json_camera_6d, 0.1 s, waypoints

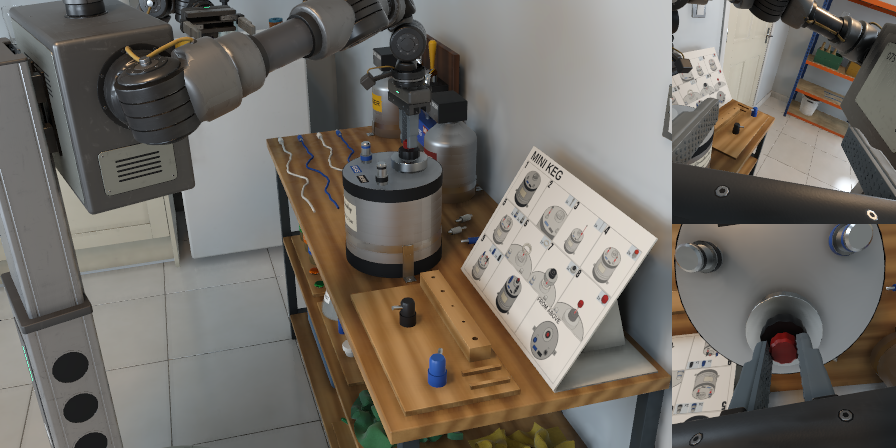R 153 -177 1594, 5 89 44, -33 -41 85, 23. L -235 -405 1603, 48 47 -74, -88 20 -44, 110. Camera 833, -5 -89 -45
{"right": {"position": [0.153, -0.177, 1.594], "rotation": [-0.943, 0.189, -0.274, -0.329, -0.406, 0.853], "gripper": 0.023}, "left": {"position": [-0.235, -0.405, 1.603], "rotation": [0.062, -0.860, -0.506, -0.875, 0.197, -0.442], "gripper": 0.110}}

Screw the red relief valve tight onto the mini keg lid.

{"right": {"position": [0.153, -0.175, 1.594], "rotation": [-0.947, 0.184, -0.264, -0.318, -0.404, 0.858], "gripper": 0.017}, "left": {"position": [-0.234, -0.405, 1.603], "rotation": [0.063, -0.861, -0.505, -0.872, 0.199, -0.447], "gripper": 0.110}}
